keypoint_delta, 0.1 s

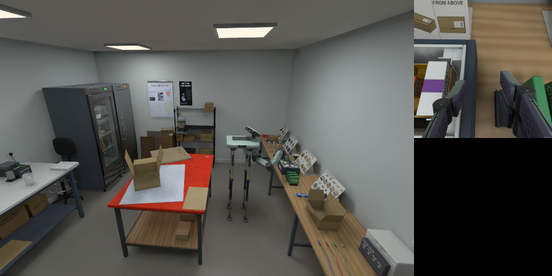R 1201 1235 2442, 62 78 -6, -9 0 -100, 44. Base. Camera 2255, 0 33 94, 100 0 0

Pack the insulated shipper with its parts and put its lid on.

R491505446497502500495502500 B500500500
